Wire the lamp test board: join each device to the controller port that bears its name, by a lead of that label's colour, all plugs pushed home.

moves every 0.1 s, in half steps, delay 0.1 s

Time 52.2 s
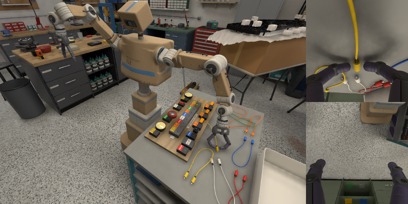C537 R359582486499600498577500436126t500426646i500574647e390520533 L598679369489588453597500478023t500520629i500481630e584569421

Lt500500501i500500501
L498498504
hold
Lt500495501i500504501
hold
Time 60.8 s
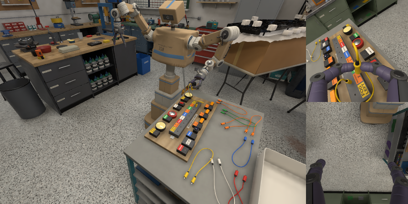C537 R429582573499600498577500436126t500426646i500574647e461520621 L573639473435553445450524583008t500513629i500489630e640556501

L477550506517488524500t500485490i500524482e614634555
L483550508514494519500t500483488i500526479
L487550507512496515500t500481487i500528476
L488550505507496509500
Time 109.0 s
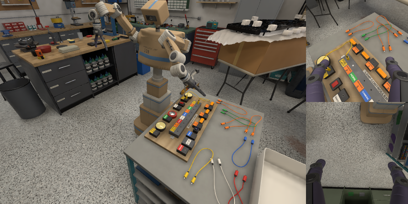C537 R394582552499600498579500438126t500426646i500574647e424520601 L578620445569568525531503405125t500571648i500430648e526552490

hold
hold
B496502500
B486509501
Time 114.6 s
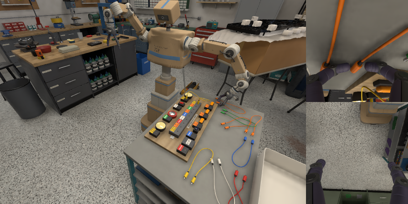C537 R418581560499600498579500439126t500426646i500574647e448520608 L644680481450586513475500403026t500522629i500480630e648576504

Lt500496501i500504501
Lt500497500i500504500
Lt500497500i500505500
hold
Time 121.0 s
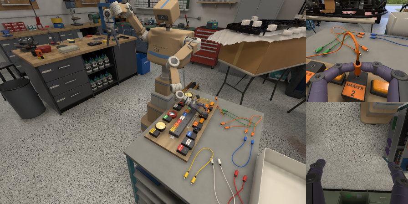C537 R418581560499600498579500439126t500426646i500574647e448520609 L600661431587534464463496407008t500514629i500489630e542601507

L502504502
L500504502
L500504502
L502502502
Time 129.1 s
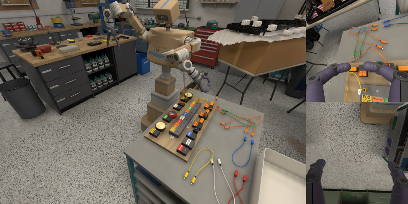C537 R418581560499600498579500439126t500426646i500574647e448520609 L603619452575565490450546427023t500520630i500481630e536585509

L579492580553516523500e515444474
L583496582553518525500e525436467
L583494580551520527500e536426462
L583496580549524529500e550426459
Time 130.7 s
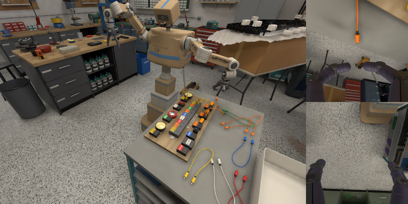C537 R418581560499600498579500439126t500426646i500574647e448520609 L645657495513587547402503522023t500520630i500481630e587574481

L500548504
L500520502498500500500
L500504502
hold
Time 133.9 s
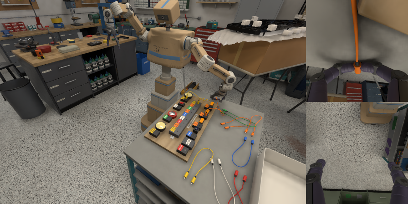C537 R418581560499600498579500439126t500426646i500574647e448520609 L646680496511587547403500523008t500513628i500489629e596589481

L500476502
L500456504t500482489i500527480
L500444504t500486491i500523484
L498444504t500490494i500519488
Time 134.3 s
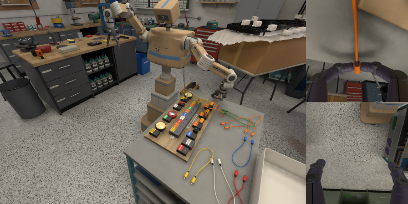C537 R418581560499600498579500439126t500426646i500574647e448520609 L646674496511588547403500523008t500513629i500488630e594586481

L498462504t500492495i500515491
L500484502
hold
hold
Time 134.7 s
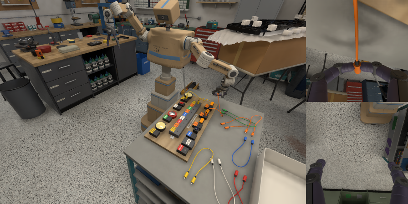C537 R418581560499600498579500439126t500426646i500574647e448520609 L646669496511588547403500523008t500513629i500489630e593582480

L496470502499492490500e480476500
L492440501496482478500
L486416497491474467500
L483408496488470461500t500490494i500518489
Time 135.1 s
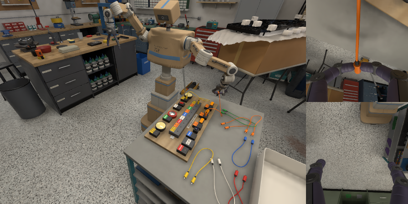C537 R418581560499600498579500439126t500426646i500574647e448520609 L645661495516587546402510515008t500513629i500489630e589578480

L481406492485466455500t500488492i500521486
L477414488483464455500t500486491i500523483
L468424483482464458500t500484489i500526480
L460434478482466458500t500482487i500528477
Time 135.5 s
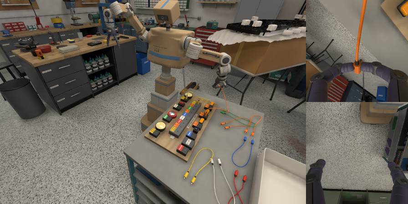C537 R418581560499600498579500439126t500426646i500574647e448520609 L641643493532585542409540488008t500513629i500489630e572568484

L451448473478466458500i500529476
L446460467476466458500
L442472464474466458500
L438482462472468461500
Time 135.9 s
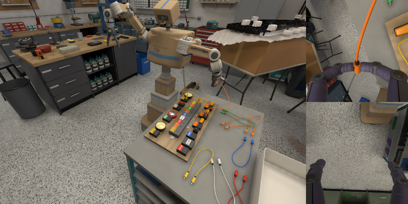C537 R418581560499600498579500439126t500426646i500574647e448520609 L631633486547580538431560460008t500513629i500489630e556564492

L438492462468470461500
L438496462466472461500
L438498464464472463500
L438500462462472466500e473496527
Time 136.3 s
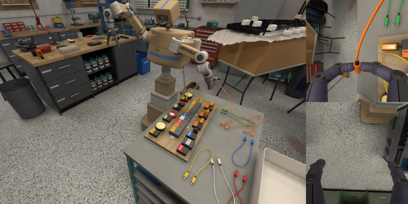C537 R418581560499600498579500439126t500426646i500574647e448520609 L619632477561572532460563434008t500513629i500489630e545564500

L438500460460474466500
L438502460460476466500
L436510460458476466500t500483489i500527479
L436520460457478468500t500484489
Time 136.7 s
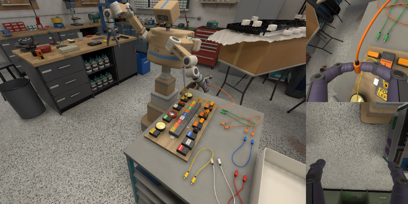C537 R418581560499600498579500439126t500426646i500574647e448520609 L605632468573563525488548413008t500513629i500489630e539564506

L435536458453480469500t500487491i500522484
L442552462453480471500t500485490i500525482
L453574473453482473500t500487491i500522484
L468588481457486476500t500485490i500524482
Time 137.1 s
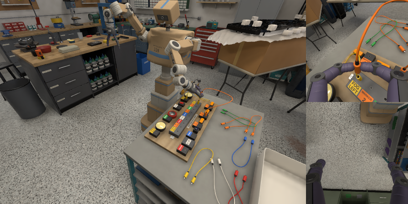C537 R418581560499600498579500439126t500426646i500574647e448520609 L593641459583553518509518402008t500513629i500489630e539571505

L483582492472492485500t500483488i500527478
L496560496t500482487i500529476
L500532500
L502510502t500484489i500526480
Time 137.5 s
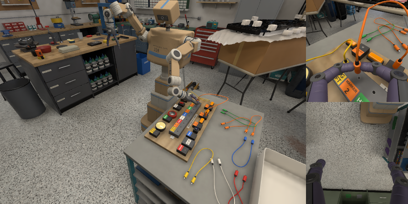C537 R418581560499600498579500439126t500426646i500574647e448520609 L589656457587547514516501401008t500513629i500489630e543586501

Lt500488492i500521485
Lt500491495i500516490
Lt500492495i500515490
hold
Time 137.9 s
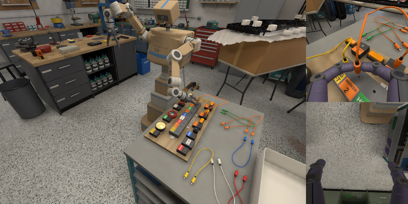C537 R418581560499600498579500439126t500426646i500574647e448520609 L589656457587547514515501401008t500513629i500489630e543586501

hold
hold
hold
L500502502
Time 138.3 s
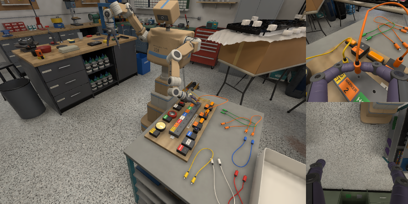C537 R418581560499600498579500439126t500426646i500574647e448520609 L589656457587547514515501401008t500513629i500489630e543586501

L498508502500500498500
L498510504
L500508504
L500508502500502500500
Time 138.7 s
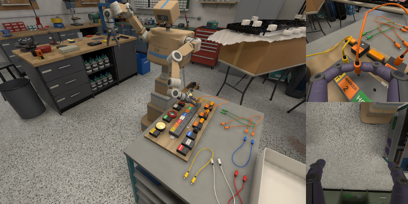C537 R418581560499600498579500439126t500426646i500574647e448520609 L588658457587547514515501401008t500513629i500489630e543588501

L500510502
L500508502
L502504502
L502502504
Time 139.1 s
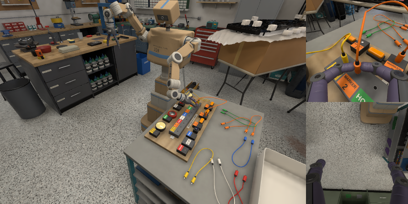C537 R418581560499600498579500439126t500426646i500574647e448520609 L588661457588546513514501401008t500513629i500489630e544590501

L502502504
L502502504
L502504504t500490495i500516490
L502504504t500492495i500515491
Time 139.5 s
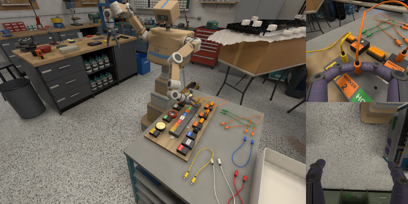C537 R418581560499600498579500439126t500426646i500574647e448520609 L588662457588546513514501401008t500514629i500489630e545591501

L502504504t500489494i500517488
L502506504t500487492i500520486
L502508504t500485491i500523483
L502508504t500484489i500525481
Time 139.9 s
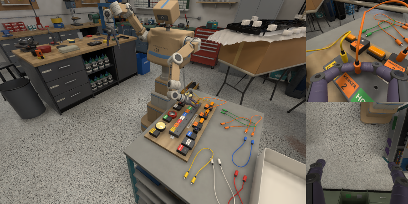C537 R418581560499600498579500439126t500426646i500574647e448520609 L589662457588546513515501401008t500513629i500489630e545592500

L502496502t500481487i500528477
hold
hold
Li500529476
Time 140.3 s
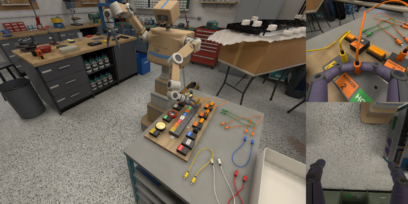C537 R418582560499600498579500439126t500426646i500574647e448520609 L589663457587547513514501401008t500513629i500489630e545591500

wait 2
L500498504t500484489i500526480
L500500504t500487492i500521485
L500504504t500491495i500516490
L502508504t500490494i500517489
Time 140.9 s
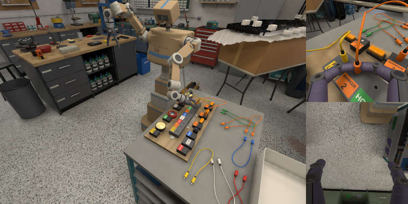C537 R418581560499600498579500439126t500426646i500574647e448520609 L589663457588546513514501401008t500513630i500489630e545592500

L502510504t500488492i500520486
L502514502t500486491i500523484
L502516502t500484489i500525481
L502514502t500482487i500527478
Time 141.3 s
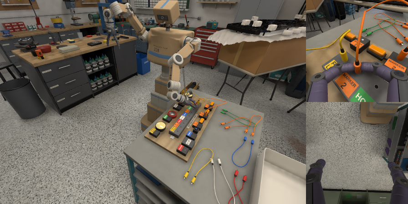C537 R418582560499600498579500439126t500426646i500574647e448520609 L589664457588546513515501401008t500513629i500489630e546593500

L502514504t500481487i500529477
L502518504t500481486
L502520504
L502524504
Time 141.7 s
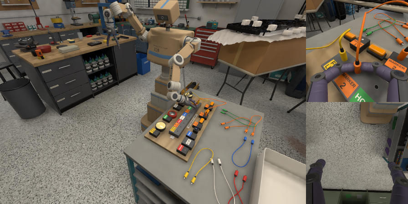C537 R418582561499600498579500439126t500426646i500574647e448520609 L589664457588546513515500401008t500513629i500489630e547594500

L502498502
hold
hold
hold
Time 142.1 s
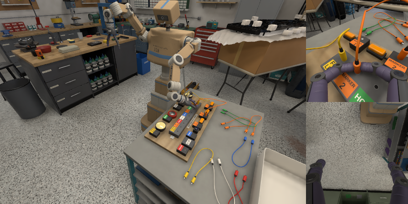C537 R418582560499600498579500439126t500426646i500574647e448520608 L589664457588546513514501401008t500513629i500489630e546593500

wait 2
L500496504t500490494i500517490
Lt500501500i500501500
Lt500502500i500498500
L500498504t500504500i500496500
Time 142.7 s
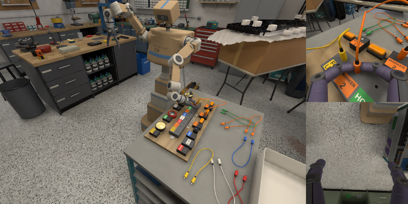C537 R418581560499600498579500439126t500426646i500574647e448520609 L589664457588546513514501401008t500513629i500489631e546593500

Lt500509500i500490499
Lt500510501i500490500
Lt500505500i500493500
Li500498500
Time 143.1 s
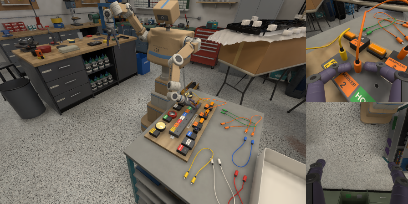C537 R418581560499600498579500439126t500426646i500574647e448520609 L588664457588546513514501401025t500522630i500481630e546593500

Lt500498500
hold
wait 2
L500494502
L498494502
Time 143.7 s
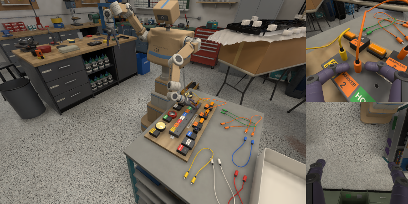C537 R418581560499600498579500439126t500426646i500574647e448520609 L588664457588547513514501401027t500522630i500478630e546593500

L488486501
L474474499
L459454496
L449430495
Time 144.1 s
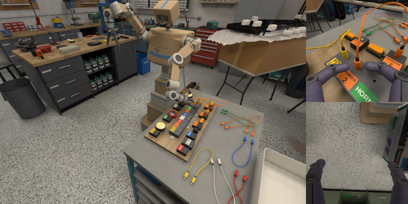C537 R418581560499600498579500439126t500426646i500574647e448520609 L584661456587547513514501401027t500522630i500478630e545592500

L455412497
L468398499
L486394501
L496388502
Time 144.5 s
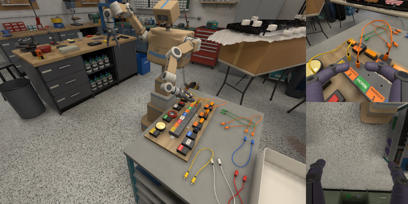C537 R418581560499600498579500439126t500426646i500574647e448520609 L576643455587547513514501401027t500522630i500478630e542581502

L502388504
L504390504
L502390502
L502390502
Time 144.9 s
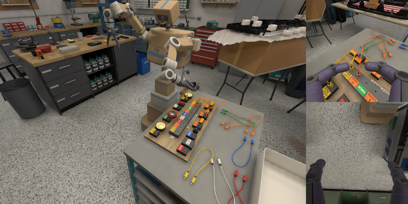C537 R418581560499600498579500439126t500426646i500574647e448520609 L576620455587547513514501401027t500522630i500478630e538566507

L502390502
L502394504
L502404504
L504426504
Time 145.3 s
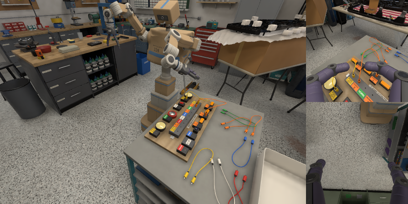C537 R418581560499600498579500439126t500426646i500574647e448520609 L576599455587547513514501401027t500522630i500478630e539554510

L504452502
L502478502
hold
hold
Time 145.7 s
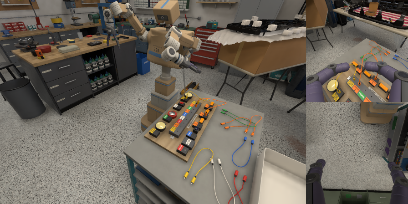C537 R418581560499600498579500439126t500426646i500574647e448520609 L576590455587547513514501401027t500522630i500478630e540550511

hold
hold
hold
L506500503
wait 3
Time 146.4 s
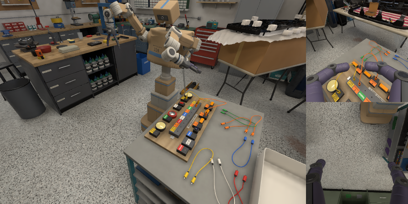C537 R418581560499600498579500439126t500426646i500574647e448520609 L576591455588547513514501401027t500522630i500478630e540550511

Le513500485
hold
Le520498478
hold
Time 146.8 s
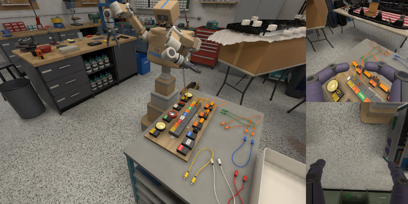C537 R418581560499600498579500439126t500426646i500574647e448520609 L576591455588546513514501401027t500522630i500478630e541549510

hold
hold
hold
B503501500
B510502500
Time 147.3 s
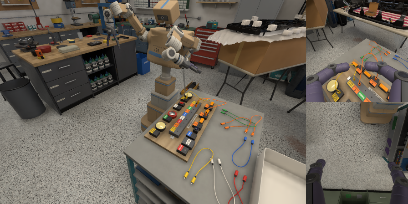C537 R418581560499600498579500439126t500426646i500574647e448520609 L576591455588547513514501401027t500522630i500478630e543549509

B519503500
B527504500
B533506500
B537507500
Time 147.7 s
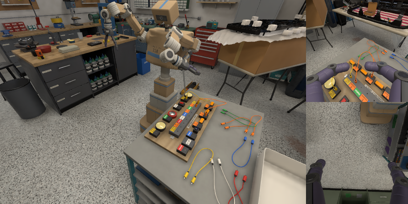C537 R414582553499600498579500439126t500426646i500574647e445520602 L572591447588547513514501401027t500522630i500478630e540549502

B538507499
B537506499
B533505500
B528505500
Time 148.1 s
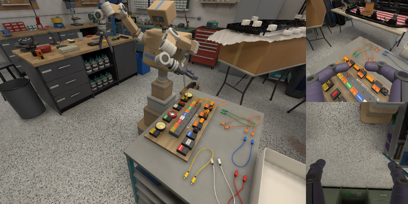C537 R406582539499600498579500439126t500426646i500574647e437520589 L564591433588546513514501401027t500522630i500478630e532549489

B522504500
B512502500
hold
hold
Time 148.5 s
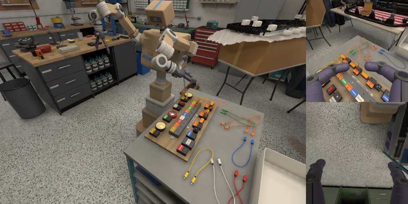C537 R403581532499600499579500439126t500426646i500574647e433520581 L561591426588547513514501401027t500522630i500478630e527548481

hold
hold
hold
hold
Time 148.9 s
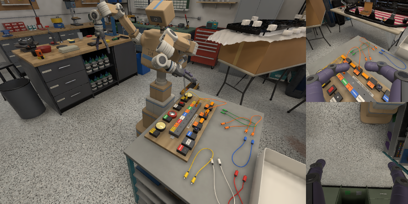C537 R403581532499600498579500439126t500426646i500574647e433520581 L561591427588547513514501401027t500522630i500478630e528549481

hold
hold
hold
hold
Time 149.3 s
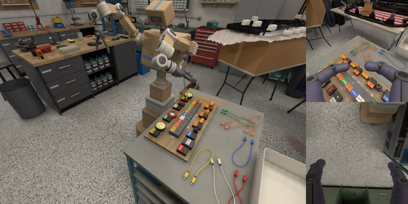C537 R403581532499600498579500439126t500426646i500574647e433520581 L561591427588547513514501401027t500522630i500478630e528549481

hold
R502506502e501510494 L502506504e503512494
R502520504e501522494 L502518504e501524494
R502536504e499538494 L502534504e501540494
R502548504e493548495 L502546502e499550494
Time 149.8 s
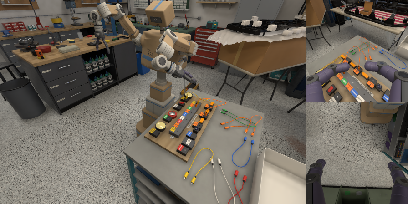C537 R403583532499600498579500439126t500426646i500574647e433521581 L561593427588547513514501401027t500522630i500478630e528550481

R502552502e490550497 L502552502e497554494
R502552504e490550497 L502550504e499552494
R504548504e495548494 L502546504e499550494
R504540504e501546492 L504540504e501546494
